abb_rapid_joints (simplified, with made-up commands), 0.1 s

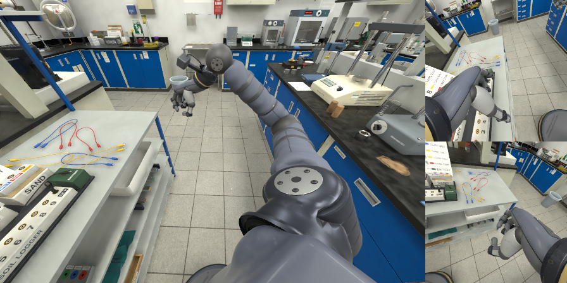R joints 53 64 -18 114 80 -90 43, 499 -300 300, 0 35 -94, 100 0 0, 15, tips 17 26 106, 17 68 108, 6 44 74, -9 40 66, -22 39 60. L joints 80 60 -53 107 99 -77 24, 501 201 302, -17 -30 -94, -87 50 0, 72, tips 15 12 123, 15 -106 124, 6 -44 74, -10 -40 66, -21 -39 59. Torso joints 712. Base. Head -46 42. Camera 108 -60 570, 52 -53 -67, -72 -70 0
T_ROB_R: MoveAbsJ [53.4,64.0,-18.4,114.0,80.1,-90.0,43.1], v10, fine, tool0;
T_ROB_R: g_MoveTo 14.8;
T_ROB_R: Set_thumb [17.5,26.1,106.5];
T_ROB_R: Set_index [17.2,68.1,107.6];
T_ROB_R: Set_middle [6.4,43.6,74.4];
T_ROB_R: Set_ring [-9.5,39.8,65.7];
T_ROB_R: Set_little [-21.5,39.2,59.8];
T_ROB_L: MoveAbsJ [79.6,60.4,-52.7,107.1,99.0,-77.4,23.5], v10, fine, tool0;
T_ROB_L: g_MoveTo 71.9;
T_ROB_L: Set_thumb [15.4,12.3,122.7];
T_ROB_L: Set_index [15.3,-105.7,123.6];
T_ROB_L: Set_middle [6.3,-43.6,74.3];
T_ROB_L: Set_ring [-10.0,-40.3,66.1];
T_ROB_L: Set_little [-21.1,-39.4,59.5];
Set_torso [711.5];
Set_base [0.0,0.0,0.0];
Set_head [-46.0,42.1];

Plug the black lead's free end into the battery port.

T_ROB_R: MoveAbsJ [53.5,63.8,-18.5,113.8,80.0,-90.1,43.0], v300, fine, tool0;
T_ROB_R: g_MoveTo 15.2;
T_ROB_R: Set_thumb [17.4,26.2,106.5];
T_ROB_R: Set_index [17.5,67.7,107.5];
T_ROB_R: Set_middle [6.7,43.7,74.2];
T_ROB_R: Set_ring [-9.5,40.5,65.4];
T_ROB_R: Set_little [-21.4,39.3,59.9];
T_ROB_L: MoveAbsJ [79.6,60.2,-52.8,106.8,99.1,-77.5,23.4], v300, fine, tool0;
T_ROB_L: Set_thumb [15.5,12.4,122.7];
T_ROB_L: Set_index [15.2,-106.0,124.0];
T_ROB_L: Set_middle [6.2,-43.5,75.0];
T_ROB_L: Set_ring [-10.4,-40.4,66.4];
T_ROB_L: Set_little [-20.7,-39.4,59.4];
Set_base [55.0,-0.5,-1.1];
